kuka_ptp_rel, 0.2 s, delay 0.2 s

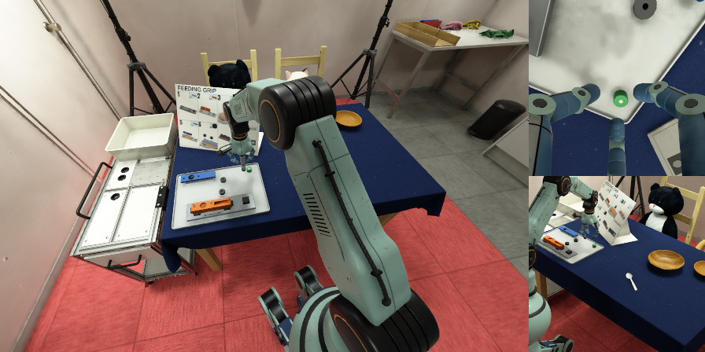R joints 1 37 76 1 55 17, 573 -12 86, 0 1 -100, 95 -33 0, 40, tips 0 -28 147, 25 14 146, -24 14 147. Torso joints 164. Camera 47 173 678, 55 -31 -78, -48 -87 0

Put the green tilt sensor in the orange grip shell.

PTP_REL {A1 0.35, A2 1.02, A3 -0.62, A4 0.12, A5 -0.39, A6 -0.42}
